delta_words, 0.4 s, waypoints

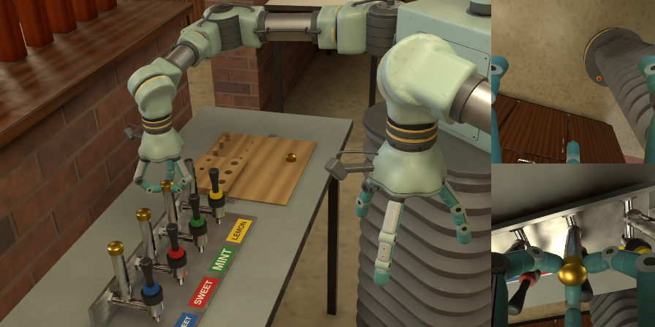R -213 678 1056, 0 100 0, 90 0 43, 23, tips 0 -20 131, 17 10 131, -17 10 131. L 178 496 620, 0 100 0, -50 0 87, 142, tips 0 82 147, 71 -41 147, -71 -41 147. Base. Camera 849, -3 51 86, 100 6 0

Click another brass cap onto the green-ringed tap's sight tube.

R right 1 up 4 tipaway 0 close 14t500518488i476486479m524486479 L right 0 B500500500
